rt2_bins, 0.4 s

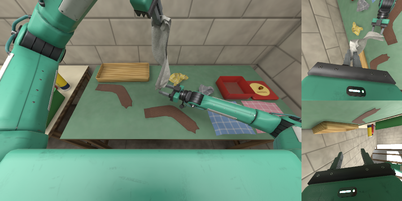R 574 -81 167, 52 84 -15, -85 52 -1, 59. L 561 -29 542, 53 -34 -78, -65 42 -63, 8. Base. Head 0 54. Camera 128 -2 660, 58 0 -81, 0 -100 0

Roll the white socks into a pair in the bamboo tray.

0 128 128 128 128 128 128 119 128 127 128 128 127 130 244 128 128 128 128 128
